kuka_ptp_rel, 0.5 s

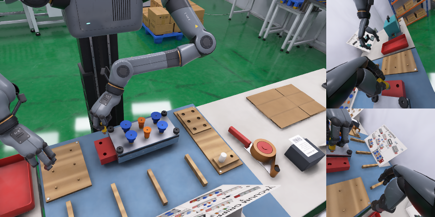R joints 7 100 -53 126 51 -11 22, 425 -336 193, 0 1 -100, 82 57 0, 57, tips 17 10 123, 27 83 125, 6 83 125, -13 41 66. L joints 44 33 -90 120 14 -56 50, 340 -116 179, 1 0 -100, -50 86 -1, 7, tips 17 -35 123, 24 -57 124, 6 -61 124, -13 -42 56. Torso joints 859. Base. Camera 937 -230 821, -62 39 -68, 46 88 9

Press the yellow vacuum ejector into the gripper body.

R: PTP_REL {A1 0.15, A2 0.04, A3 -0.20, A4 -0.11, A5 0.36, A6 0.17, A7 -0.34}
R: GRIP(57.0)
L: PTP_REL {A1 -3.16, A2 -4.43, A3 -1.85, A4 -7.37, A5 -4.02, A6 3.22, A7 0.45}
L: GRIP(0.0)
